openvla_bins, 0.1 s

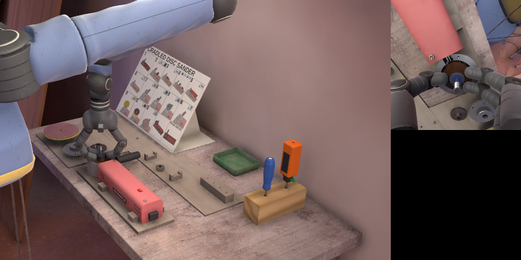R -305 88 1940, -4 89 45, -99 0 -10, 29, tips 0 -26 159, 15 25 160, -15 25 160. Base. Camera 1026, 5 -89 -45

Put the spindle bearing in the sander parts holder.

128 128 128 128 128 128 32 128 128 128 128 128 128 128 128 128 128 128 128
